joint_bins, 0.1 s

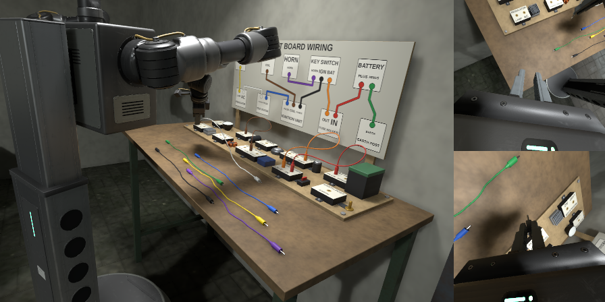R joints 102 18 -106 124 -57 -25 57, 485 -31 123, 38 36 -86, 60 61 52, 11. L joints 132 71 -113 120 -65 25 88, 468 348 273, 26 -46 -85, -87 -50 0, 20. Torso joints 738. Base. Camera -443 -828 415, 78 53 -33, 58 -81 6

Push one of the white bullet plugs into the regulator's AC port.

131 111 126 116 125 128 112 1 128 128 128 128 128 128 128 46 128 128 128 128
